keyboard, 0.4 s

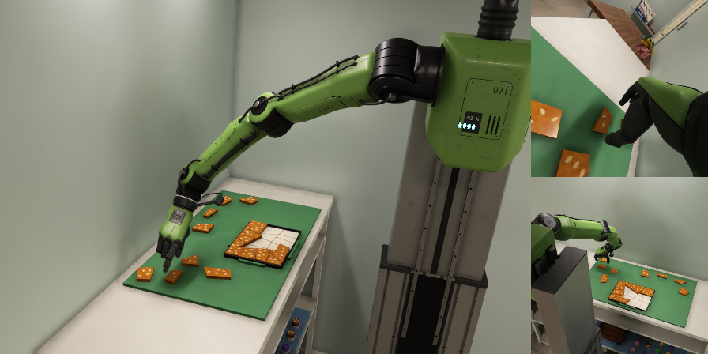R -197 702 1173, -17 98 2, -23 -2 -97, 44, tips 15 6 124, 15 87 126, 6 43 74, -10 40 66. Base. Camera 1618, 3 36 93, 100 -7 0

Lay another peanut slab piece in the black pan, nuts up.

> f7 j1
